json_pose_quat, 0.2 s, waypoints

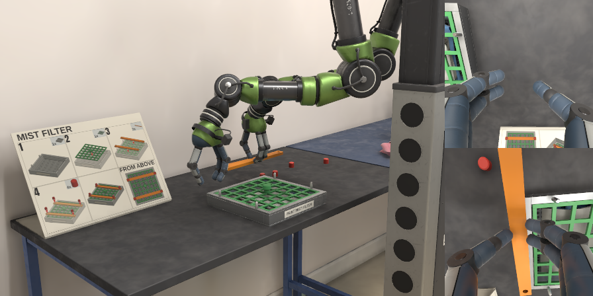R 412 148 108, 1 0 -100, -100 -1 -1, 16, tips 0 -16 144, 12 16 146, -12 17 146. L 259 481 145, 0 0 -100, 8 100 0, 38, tips 0 28 146, 12 -27 147, -12 -27 147. Base. Camera -776 1383 559, 71 -66 -24, -68 -73 -3
{"right": {"position": [0.412, 0.148, 0.108], "rotation": [0.001, -0.709, 0.705, -0.004], "gripper": 0.016, "thumb": [0.000, -0.016, 0.144], "index": [0.012, 0.016, 0.146], "middle": [-0.012, 0.017, 0.146]}, "left": {"position": [0.259, 0.481, 0.145], "rotation": [0.001, -0.042, -0.999, -0.001], "gripper": 0.038, "thumb": [0.000, 0.028, 0.146], "index": [0.012, -0.027, 0.147], "middle": [-0.012, -0.027, 0.147]}, "base": [0.000, 0.000, 0.000]}

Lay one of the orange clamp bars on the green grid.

{"right": {"position": [0.379, 0.198, 0.106], "rotation": [0.001, -0.706, 0.708, 0.003], "gripper": 0.001, "thumb": [0.000, 0.005, 0.135], "index": [0.012, -0.002, 0.138], "middle": [-0.012, -0.002, 0.138]}}
